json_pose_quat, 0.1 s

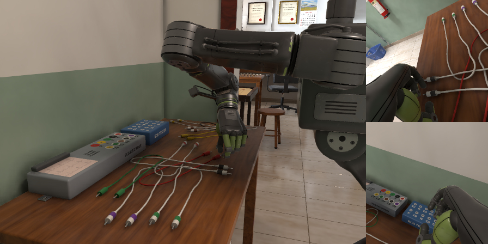R 443 -172 232, 23 47 -85, 95 7 30, 17, tips 17 25 107, 17 69 108, 6 44 74, -10 40 66, -21 39 60. L 291 61 34, 8 4 -100, 45 -89 -1, 17, tips 17 -24 107, 17 -70 108, 6 -44 74, -10 -40 66, -21 -39 60. Base. Camera 133 888 333, 31 -92 -23, -95 -32 1
{"right": {"position": [0.443, -0.172, 0.232], "rotation": [0.068, -0.627, -0.730, -0.265], "gripper": 0.017, "thumb": [0.017, 0.025, 0.107], "index": [0.017, 0.069, 0.108], "middle": [0.006, 0.044, 0.074], "ring": [-0.010, 0.040, 0.066], "little": [-0.021, 0.039, 0.060]}, "left": {"position": [0.291, 0.061, 0.034], "rotation": [0.013, -0.972, -0.231, -0.042], "gripper": 0.017, "thumb": [0.017, -0.024, 0.107], "index": [0.017, -0.070, 0.108], "middle": [0.006, -0.044, 0.074], "ring": [-0.010, -0.040, 0.066], "little": [-0.021, -0.039, 0.060]}, "base": [0.000, 0.000, 0.000]}

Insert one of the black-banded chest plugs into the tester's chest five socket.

{"right": {"position": [0.459, -0.136, 0.217], "rotation": [0.079, -0.607, -0.724, -0.319], "thumb": [0.017, 0.023, 0.106], "index": [0.017, 0.067, 0.108], "middle": [0.006, 0.043, 0.075]}, "left": {"rotation": [0.012, -0.972, -0.231, -0.042], "thumb": [0.017, -0.023, 0.107], "index": [0.018, -0.067, 0.108]}}
